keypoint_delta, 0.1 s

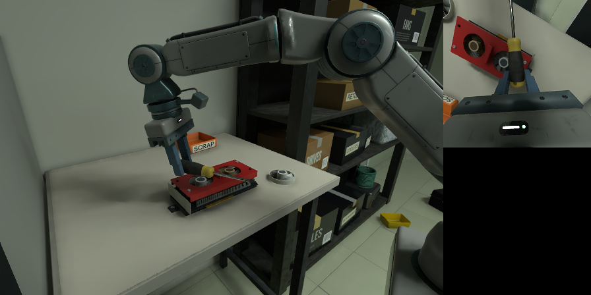R -87 225 480, 21 98 3, -34 10 -93, 31. Base. Camera 332, 0 35 94, 100 0 0

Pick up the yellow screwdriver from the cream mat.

R500500480485501504512498518 B500500500
